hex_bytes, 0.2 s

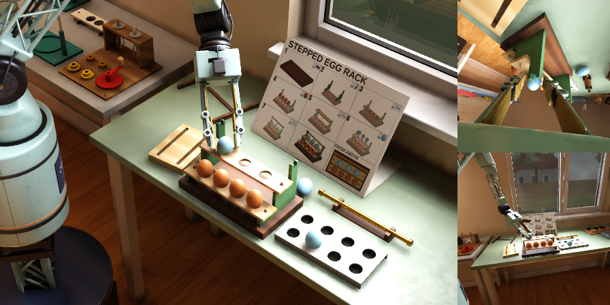R -5 1251 1519, 10 65 -76, 99 1 14, 53. Base. Camera 1390, 0 65 76, 100 -1 0

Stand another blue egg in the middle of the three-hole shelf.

7E47FF7E8800800800B23800800800
